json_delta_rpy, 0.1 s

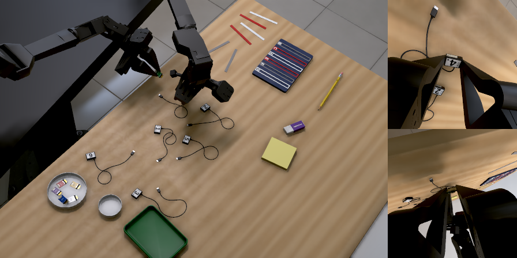R 359 127 57, 75 16 -64, -8 98 16, 14. L 460 133 33, -24 17 -96, -4 98 19, 24. Camera 875 -709 1279, -22 50 -84, 86 51 7

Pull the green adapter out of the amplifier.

{"right": {"position": {"x": -0.7, "y": -11.9, "z": 0.7}, "rotation": {"roll": -0.6, "pitch": 0.4, "yaw": -1.0}, "grip": 0.06}, "left": {"position": {"x": 0.6, "y": 0.7, "z": 2.6}, "rotation": {"roll": -0.8, "pitch": -0.6, "yaw": -2.4}, "grip": 0.21}}
